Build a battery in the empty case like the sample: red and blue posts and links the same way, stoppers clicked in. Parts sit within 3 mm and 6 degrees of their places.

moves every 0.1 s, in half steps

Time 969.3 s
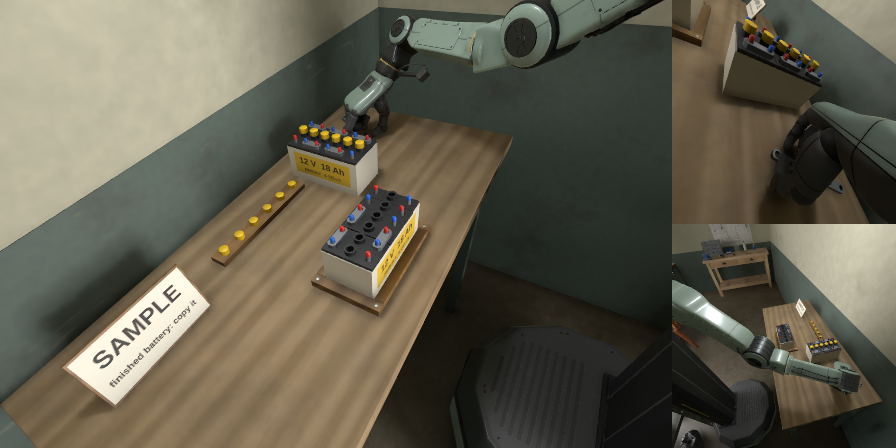C544 R505634468500600500406500465010t522536629i524577631m508552589r487549580e574556412

hold
Rt500501500i500498500
Rt500505500i500495500
Ri500495500
Ri501495500
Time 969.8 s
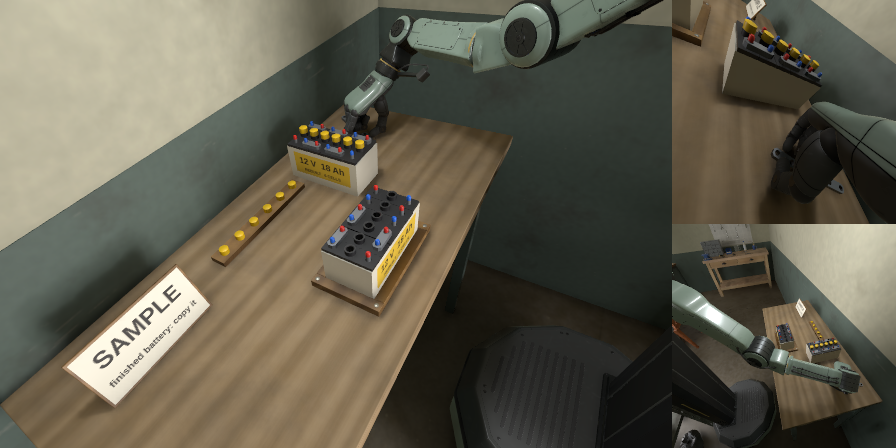C544 R505634468500600500406500465003t522540629i524572631m508552589r487549580e574556412

Ri501495500
Ri501495500
Rt500498499i500499499
Rt500501498i500498498m500500499r500500499
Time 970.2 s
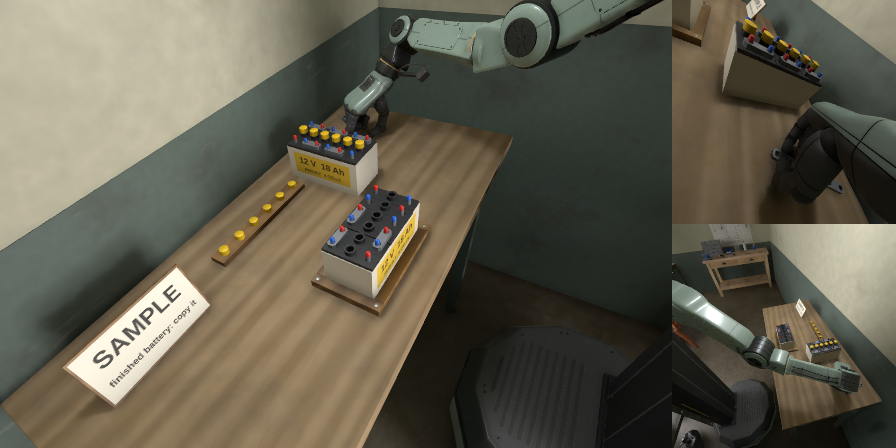C544 R505634468500600500406500465002t522539629i525569631m508552589r487549580e574556412

Rt500504497i500497497m500500496r500500496
Rt501505498i501495498
R500496500m500500496r500500496
R500480498t501506498i501494498m500500496r500500497
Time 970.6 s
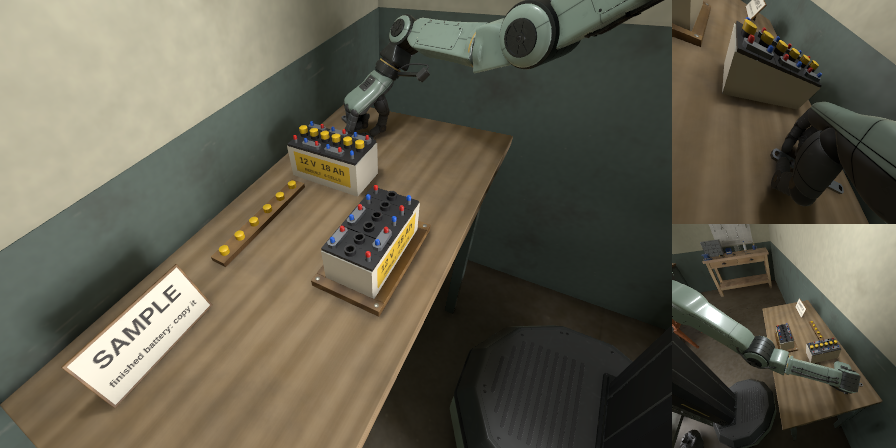C544 R505634468500600500406500465002t522539629i525569630m508552584r487549575e574556412

R501460496t501507498m500500496r500500497
R501448488500504500500i501494497m500500496r500501497
R501440478500506500500m500500496r500501497
R503440470500508500500
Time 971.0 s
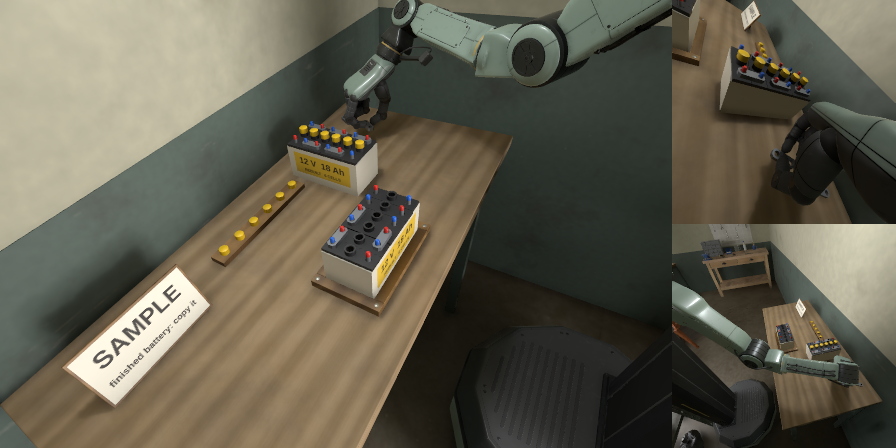C544 R505623465500600500406500467002t523539629i525569631m508552580r487550571e577562407

R503444460500510500500t500507497m500501497r500501497
R504452446498514500500
R503458439498516500500
R504460435500518500500m500501499r500501499
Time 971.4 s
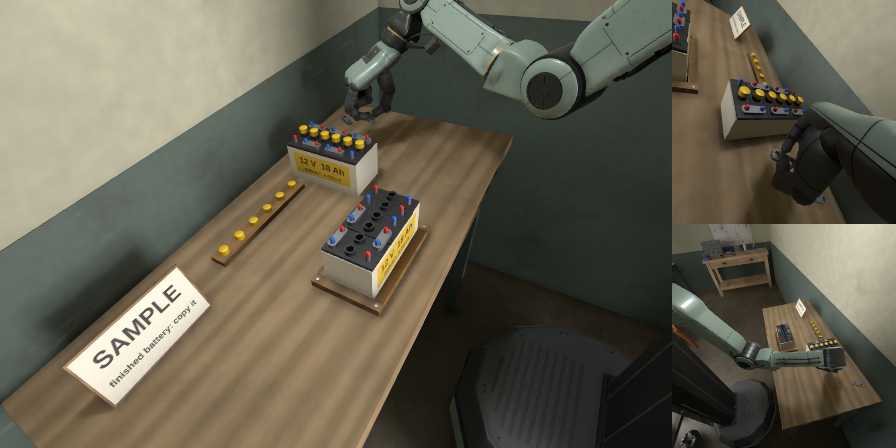C544 R506611453499600501402499479003t522539629i525569631m508553577r487551568e581571396

R504464425500520500500
R506468415498522500500
R507472405498524500500
R507476395498528500500
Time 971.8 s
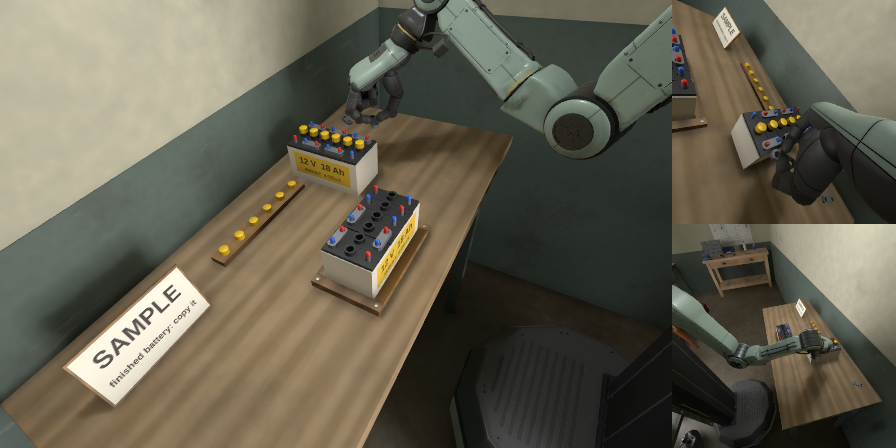C544 R507604434499600501400499497003t522539629i525569631m508554576r487551568e587580380

R507480385498532500500
R509484377498534500500
R507488375498534500500
R508494379498532500500
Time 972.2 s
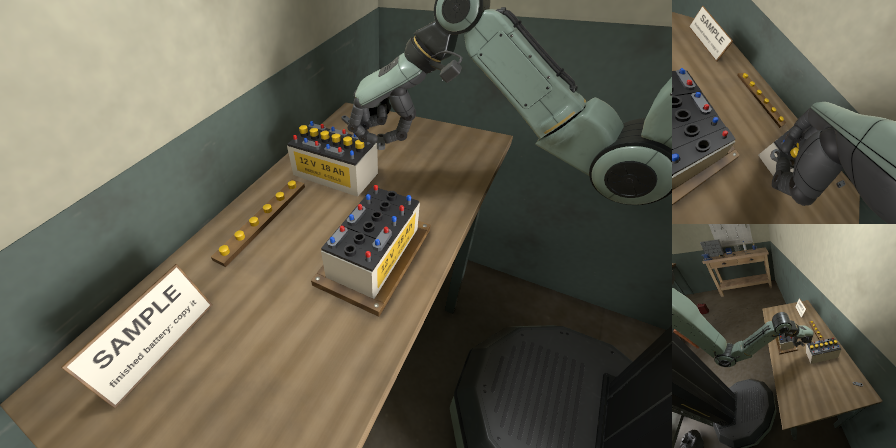C544 R509601407499600501403499522003t522539629i525569631m508554576r487551568e597587361

R509498387498530500500
R506502397500526500500
R507506405498524500500
R506508409498524500500
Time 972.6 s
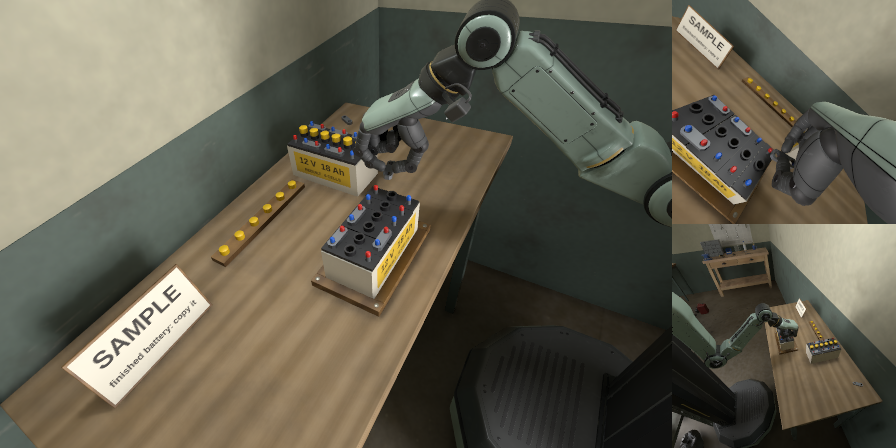C544 R511602384500600501409499542003t522539629i525569631m508554576r487551568e608589350

R505512413498524500500
R506516417498522500500
R504518435498518500500
R503520458498512500500
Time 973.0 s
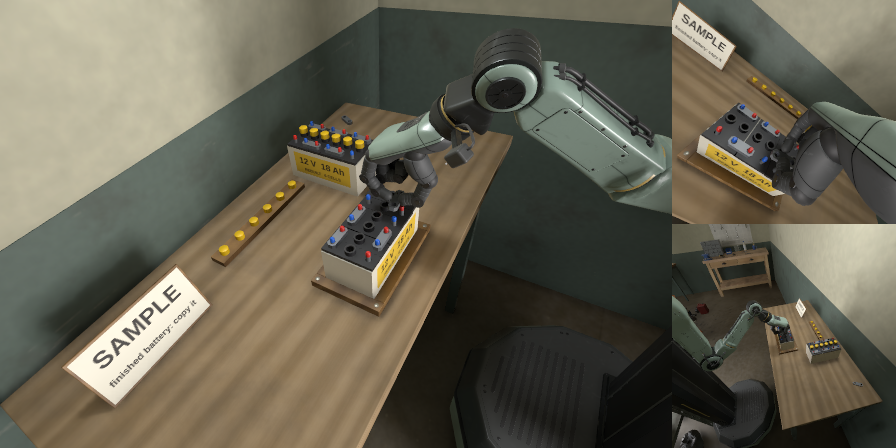C544 R512604369500600501416499555003t522539629i525569631m508554576r487551568e614589347

R500514480
hold
hold
hold
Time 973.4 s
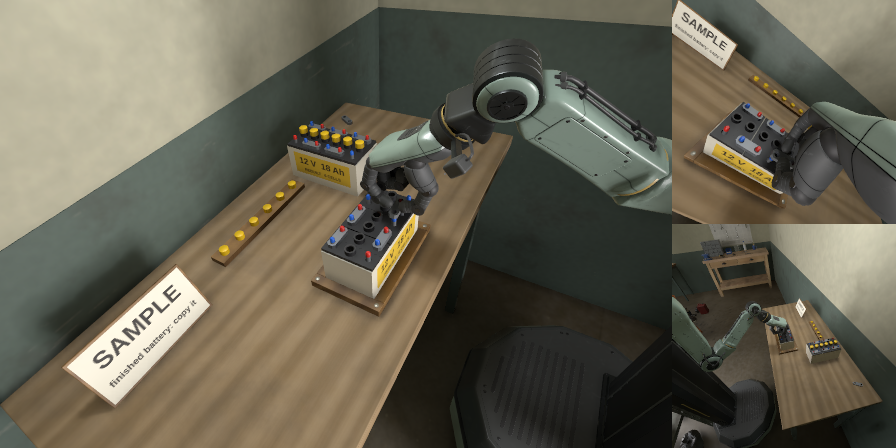C544 R512606367500600500417500556003t522539629i525569631m508554576r487551568e615589347

hold
R502500500500502500500
R502502500498504500500
R502502500498506502500
R500502500498506502500
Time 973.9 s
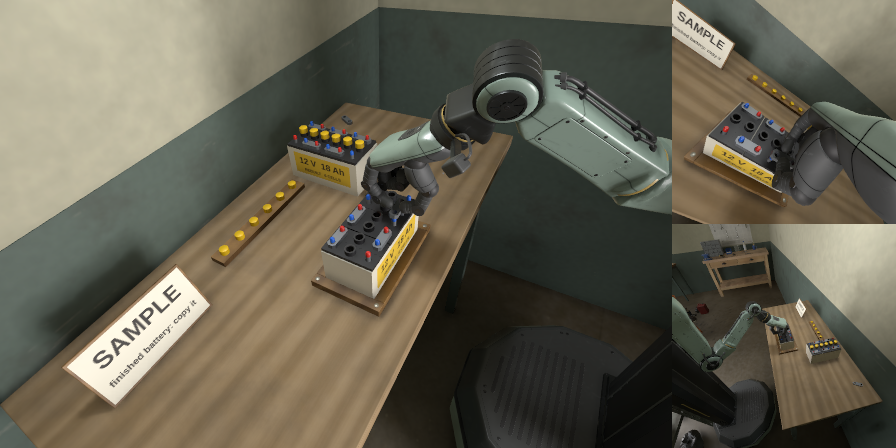C544 R512607367499600499419500559003t522539629i525569631m508554576r487551568e616589347

R500504498498504500500
R500508500
R502510500
R502512500
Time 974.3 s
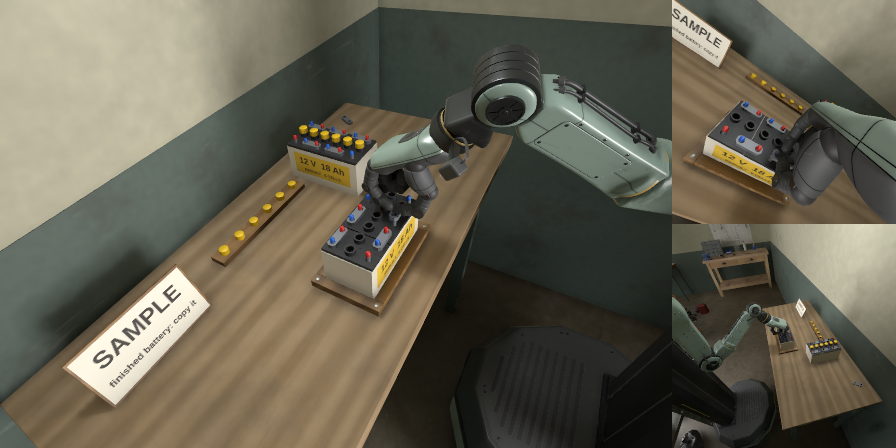C544 R512608367500600498420501560003t522539629i525569631m508554576r487551568e616589347

R500512500
R500510502
R500510502
R500510500
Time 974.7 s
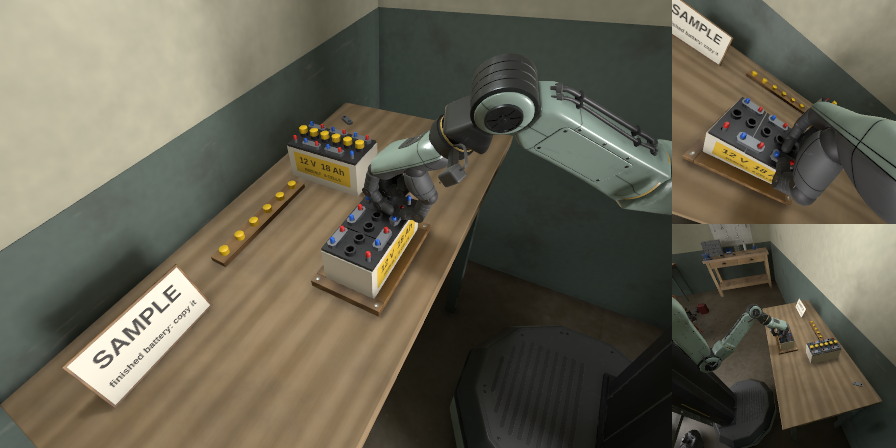C544 R512611367500600498420501560003t522539629i525569631m508554576r487551568e617589347

R500508500
R500504500
Rt502507496i501494497
hold
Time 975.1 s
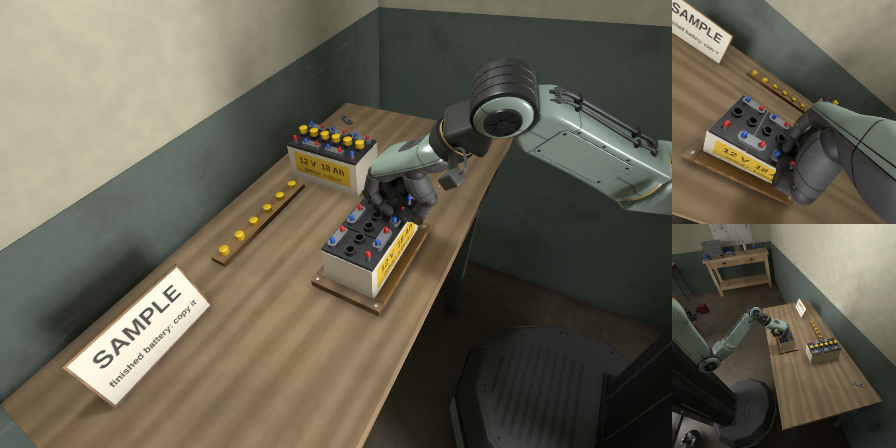C544 R512612367500600498420501560003t522539629i525569631m508554576r487551568e618589347

hold
Rt501505498i500496498
R500502500498500502500t500501500i500499500
Rt499500500i500501500
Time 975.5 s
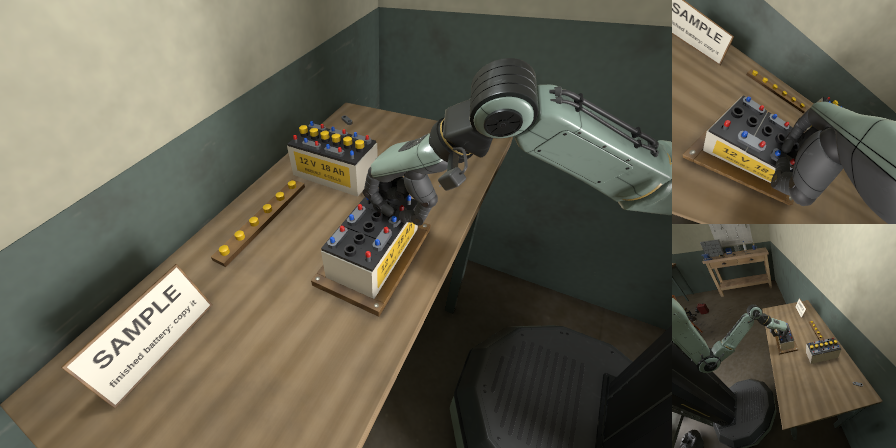C544 R512612367499600498420501560003t523539629i524569631m508554576r487551568e618589347

Rt499499500
R500500500t500498500i500502500
hold
Rt500496500i499505500
Rt500497500i500505500
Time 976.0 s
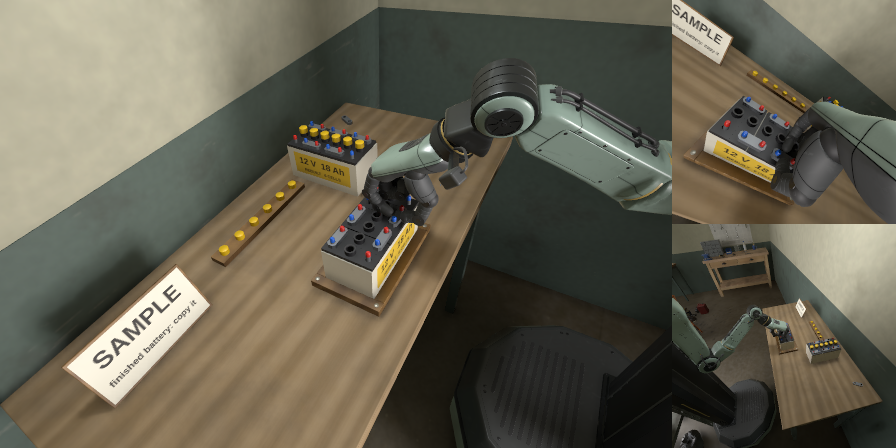C544 R512612367499600497420501560007t522537629i524571631m508554576r487551568e618589347

Rt500499500i500505500
R500498500
R500484500
R499470504m500499502r500499502
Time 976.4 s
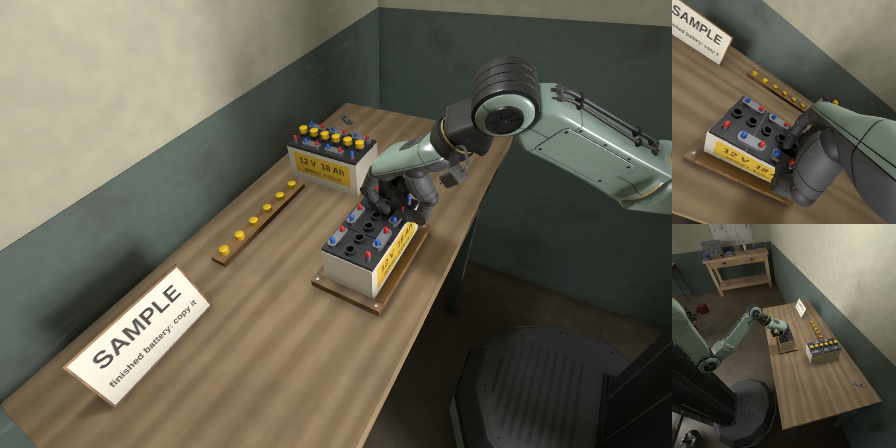C544 R512610367499600497420501560010t522536629i524576631m508554576r487551568e618589347

R499466522t500501500i499500500m500499506r500498506
R498466547500498500500m500498509r500499506
R496468575502496500500m500499509r500499507
R497468598502494498500m500500506r500499506
